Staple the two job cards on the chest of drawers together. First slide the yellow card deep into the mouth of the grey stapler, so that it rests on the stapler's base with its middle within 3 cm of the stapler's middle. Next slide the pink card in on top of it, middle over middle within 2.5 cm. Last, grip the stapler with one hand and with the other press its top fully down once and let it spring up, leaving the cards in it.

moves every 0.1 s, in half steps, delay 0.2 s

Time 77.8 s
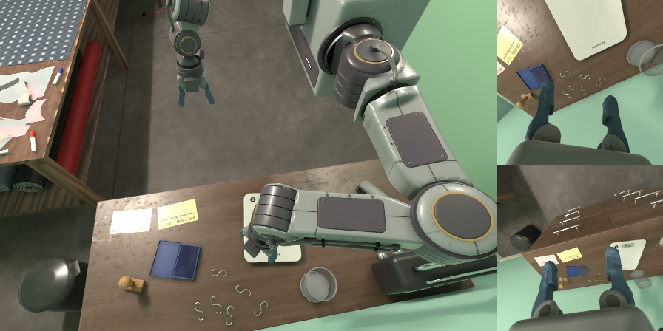C560 R461636383497599487599504512072e477541433 L504653284489599499575508434072e560575273

hold
B500498502
B501494507
B503489514
B504483521
B505477528
B507472535
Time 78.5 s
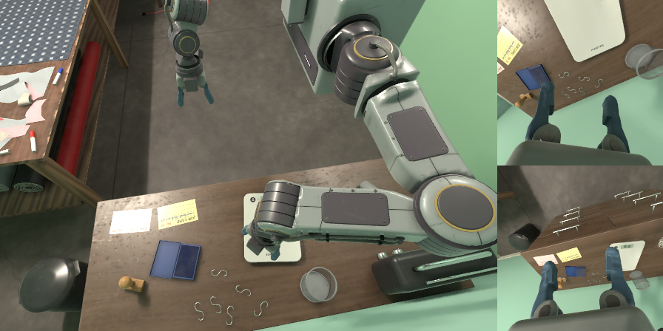C560 R460636384498599487599505516072e474541434 L507653287489599498577508437072e563575278

B508467541
B509462547
B511457553
B513453559
B514449564
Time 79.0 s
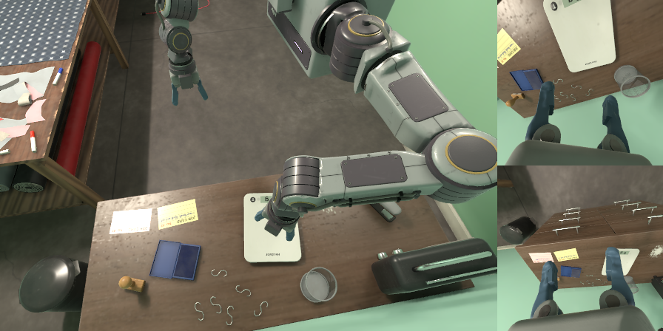C560 R455636387500599487595504532072e461541439 L517653299489599497587508451072e573575299

B514446568
B515443571
B517440575
B518438578
B518436581
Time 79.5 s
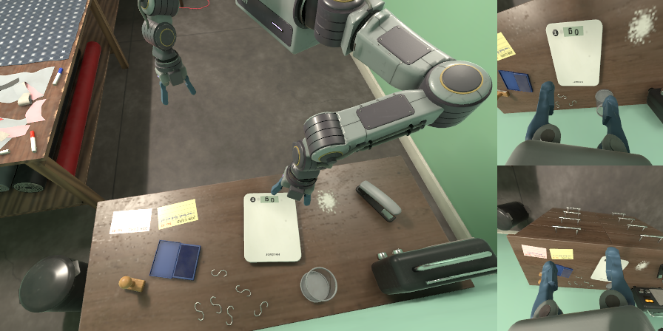C560 R446636389503599487585504553072e443541441 L527653318490599494596508472072e582575327

B519434583
B519433584
B519433584
B519434584
B520434583
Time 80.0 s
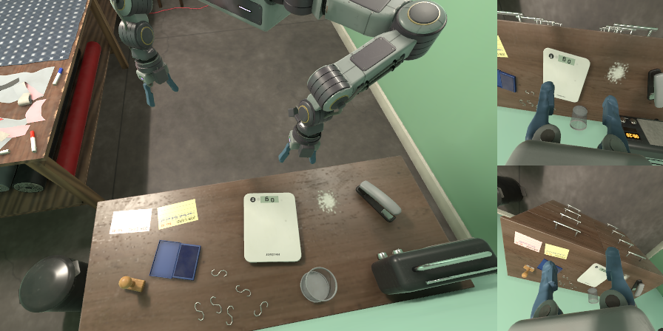C560 R435636389507599489565504576072e416541438 L534653346492599491600508503072e583575371

B519434582
B518436581
B517438579
B517440575
B516443571
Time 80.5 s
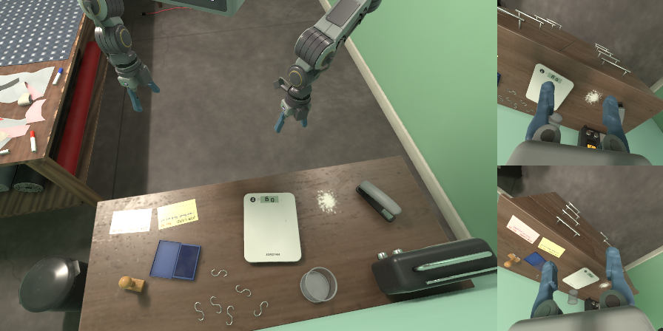C560 R423636385510599492535504594072e386541423 L531653378496599489593508536072e566575422

B515446568
B514449564
B512453558
B511458552
B509463547
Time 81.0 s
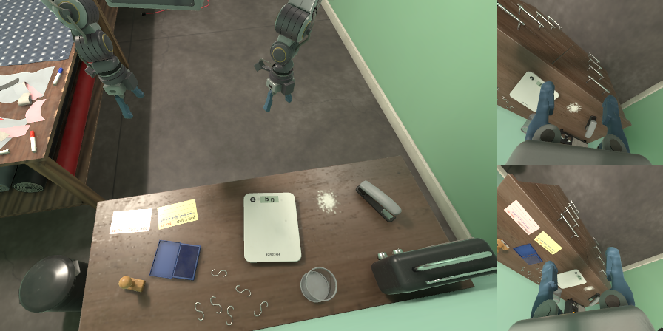C560 R415636380512599494513504599072e373541410 L522653398498599489582508556072e549575447

B508467541
B507472535
B505477528
B504483521
B502489514
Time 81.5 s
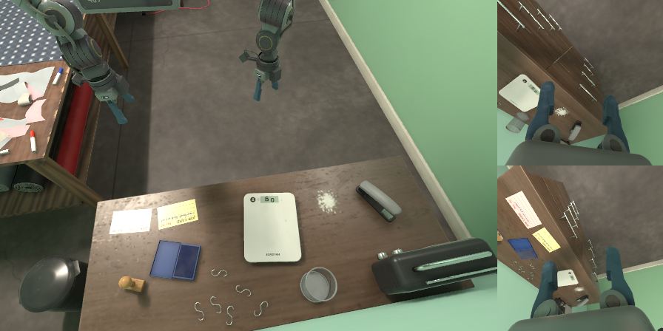C560 R411636376513599496496504600072e363541396 L513653411500599488572508569072e529575465

B501495507
hold
hold
hold
hold
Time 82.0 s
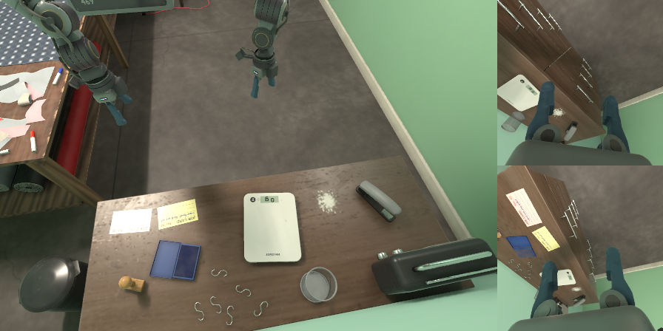C560 R411636375513599496493504600072e362541394 L512653413501599489570508571072e526575468

R495498493498492502478 L493500491498508500478
R489494487496480504500 L484500480498520502500
R480488476489464507500 L472498463494538501500
R473484469487450509500 L459496448492554501500
R466480462483438510500 L444494434488572501500
R462480458483432512500 L435490425486582501500
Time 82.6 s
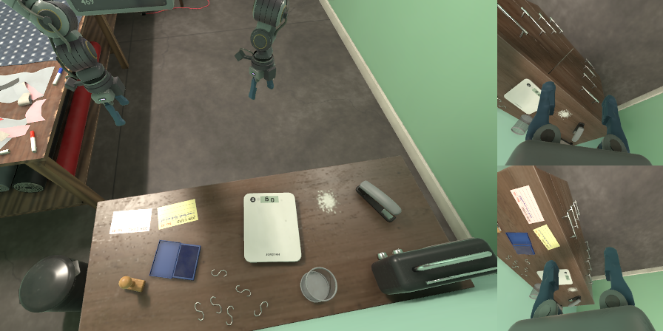C560 R408635372511599494479508597060e362539395 L509653409498599487580510560063e526576463

R462478454480430514500 L431488423484588498500
R462478454480430514500 L431484425484590496500
R462478454480430514500 L429482426482592494500
R462478456480430514500 L431480431481592492500
R462478456481430512500 L430478435481592490500
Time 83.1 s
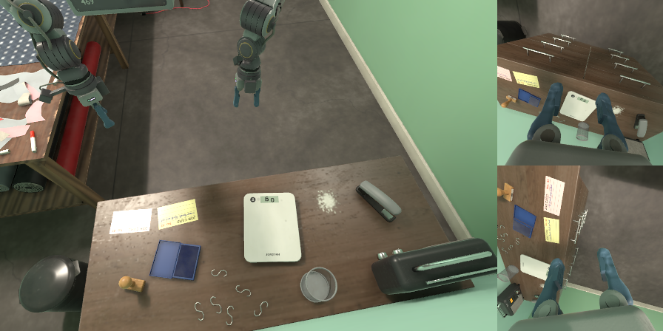C560 R401631364507599486436515575050e362535398 L496651394489598481599512506050e525576451

R462478456481430512500 L434476439479590488500e478498436
R462478456481430512500 L434474441479590486500e474498437
R464478454480430514500 L435472445480590484500e472496439
R464478456480432514500 L437470449478590482500
R464478456480432514500 L439470452478588482500
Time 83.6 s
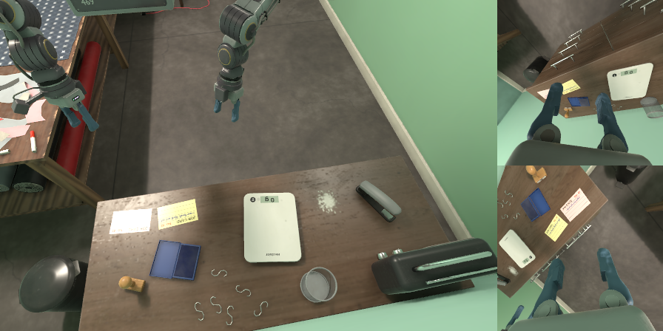C560 R393626354508596475405516529050e360531402 L481646379482596477579500439050e521575435

R466478456483432512500 L440470456478588480500
R466478456483432512500 L442470458478588478500
R471482465485442511500 L444470460478588476500
R477486474487456509500 L446468462479586474500
R485492484491474505500 L449468465479586472500e462480458
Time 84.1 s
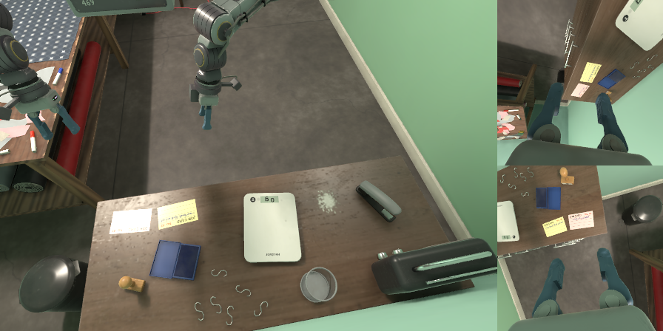C560 R385621344514594467403506475050e356529403 L467639368480595475520479404050e514572423

R493496491496486502500 L451468467477586472500e460478462
L453468467477586470500e457476464
L455468469479584468500
L457468470479584466500
L461466472480584464500
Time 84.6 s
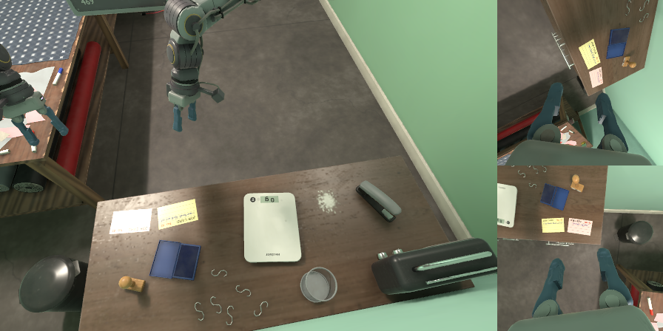C560 R382619340518592465411500454050e354528403 L454631359483594471446466423050e502565412

L463466472480584462500
L464466474482582462500
L466468474484576462500
L470470479486568464500
L478476484487554471500e467478491
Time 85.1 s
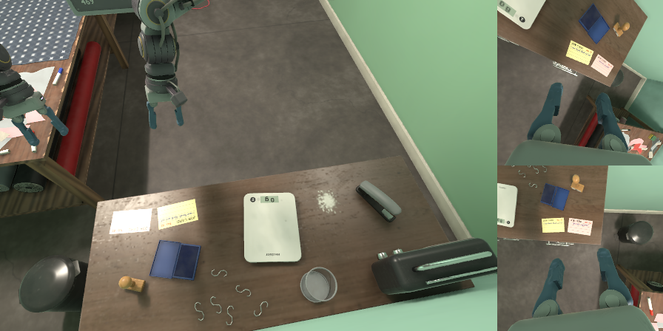C560 R382619340518592465411500455050e354528403 L447625354489594466406479472050e494558407

L483480488490540477500e477486494
L491488493493524487500
L496494496497512494500
hold
hold
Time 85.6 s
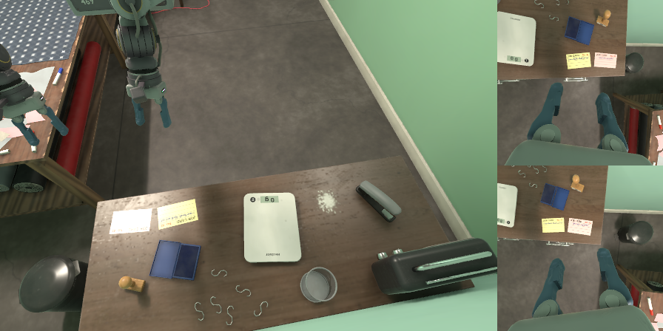C560 R382619340518592465411500455050e354528403 L442619350494592461401499512050e486553405

hold
R500502500 L500502500
R500508500e502508500 L500508500e498508500
R500516500e502518500 L500518500e498516500
R500526500e502528502 L500528500e498528500
R500536500e502536502 L500536500e500536500
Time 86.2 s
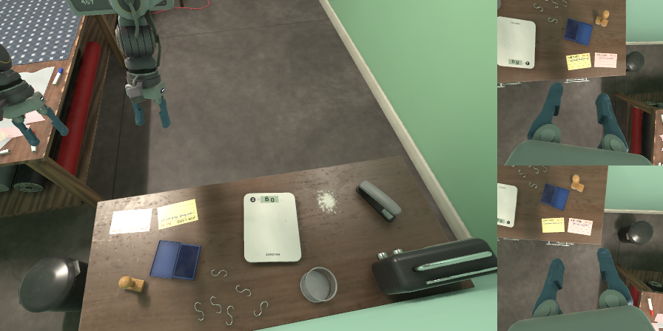C560 R382620340518592465411500455050e354529402 L442619350495592461401500514050e486553405

R500546500e502546500 L500544500e500546500
R500554500e500552498 L500554500e500552500
R500562500e501558494 L500562500e500556498
R500560500e501556494 L500562500e500556498
R500556500e500552496 L500556500e500552498
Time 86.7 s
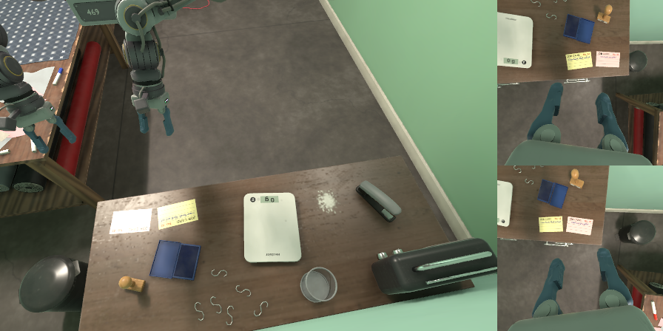C560 R382628340518592465411500455050e354537402 L442628350495592461401500514050e486561405

R500548500e500548500 L500546500e500548500
R500546500e500548502 L500546500e500548500
R500548500e500550502 L500548500e500550500
R500552500e500552500 L500552500e500552500
R500554500e500552498 L500552500e500552500
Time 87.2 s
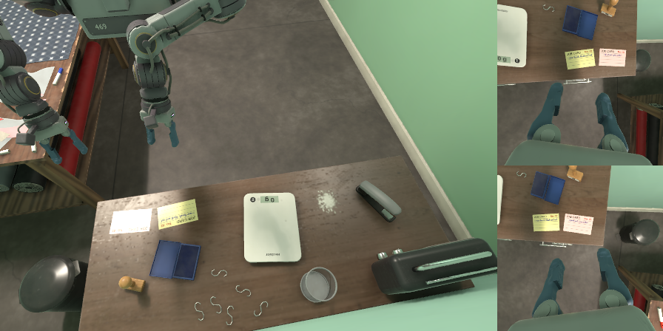C560 R382641340518592465411500455050e354549402 L442641350495592461401500514050e486573405

R500552500e500550500 L500550500e500550500
R500548500e500548500 L500548500e500548500
R500546500e500548502 L500546500e500546500
R500548500e500550500 L500550500e500550500
R500550500e500550500 L500550500e500550500
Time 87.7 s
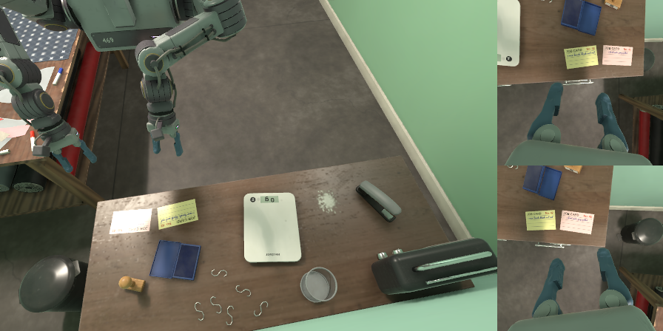C560 R382652340518592465411500455050e354560402 L442652350495592461401500514050e486585405

R500548500e500550500 L500548500e500550500
R500550500e500550500 L500548500e500550500
R500548500e500550502 L500548500e500550500
R500554500e500552500 L500554500e500552500
R500550500e500550500 L500550500e500550500
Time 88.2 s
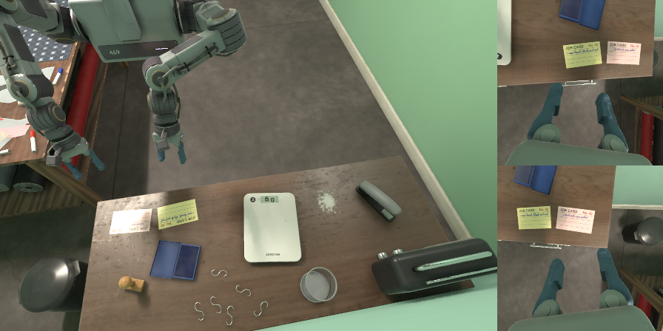C560 R382663340518592465411500455050e354571402 L442663350495592461401500514050e486596405

R500550500e500550500 L500550500e500550500
R500550500e500550500 L500550500e500550500
R500550500e500550500 L500550500e500550500
R500550500e500550500 L500550500e500550500
R500550500e500550500 L500550500e500550500
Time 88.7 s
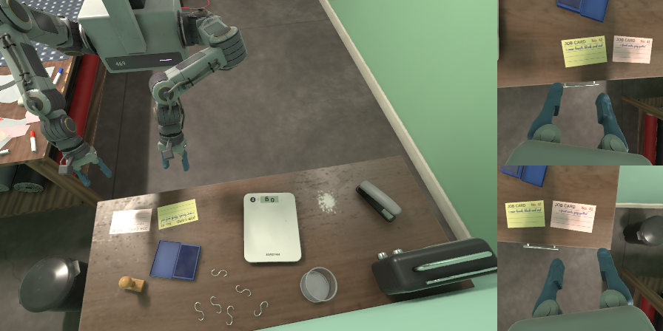C560 R382676340518592465411500455050e354585402 L442676350495592461401500514050e486609405

R500548500e500550500 L500550500e500550500
R500548500e500548502 L500548500e500548500
R500546500e500548502 L500546500e500548500
R500540500e500546504 L500540500e500546502
R500532500e499538506 L500532500e500538502
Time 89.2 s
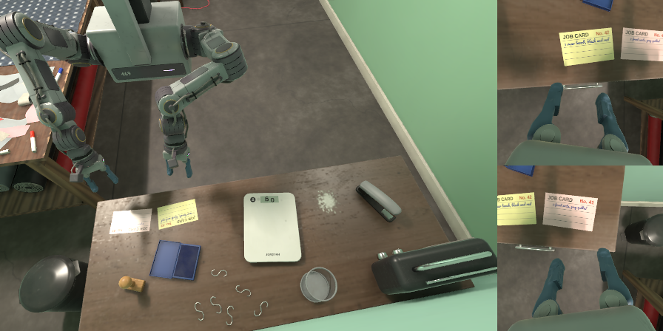C560 R382685340518592465411500455050e354594402 L442686350495592461401500514050e486618405

R500522500e500526504 L500522500e500526502
R500512500e500514502 L500512500
Re500506500
hold
hold
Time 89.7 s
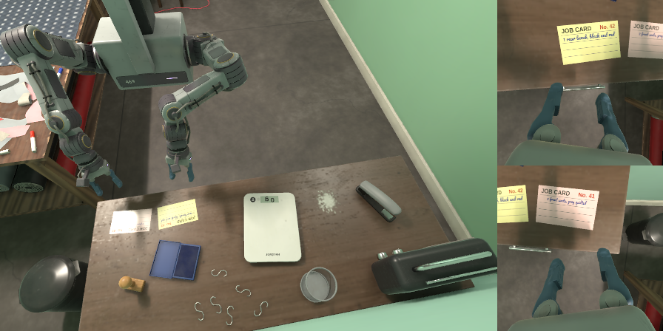C560 R382692340518592465411500455050e354601403 L442692350494592461401500514050e486626405

R505506490498500500500 L499506488
R512510479 L497514470496500500500
R522518458494500497500 L496522443492500501500
R530524443492500497500 L492530421488500503500
R537530427488502495500 L490536404486500503500
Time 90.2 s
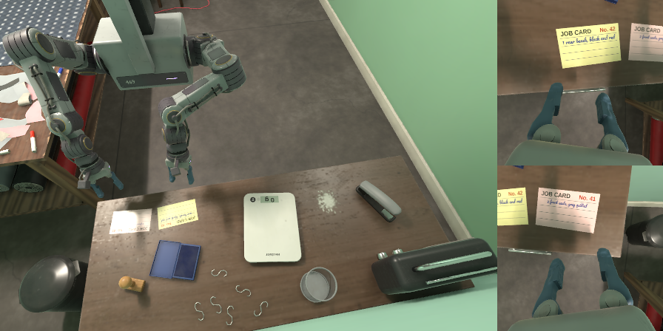C560 R384694336518592464411500455050e356604401 L441694345495591459401500514050e484627404

R542532420486502495500 L490538398484500502500
R545534416487502493500 L490540400484500502500
R544534418487500493500 L491540411486500501500
R539536430488500495500 L493540431490500501500
R530536443490500497500 L495540453492500501500
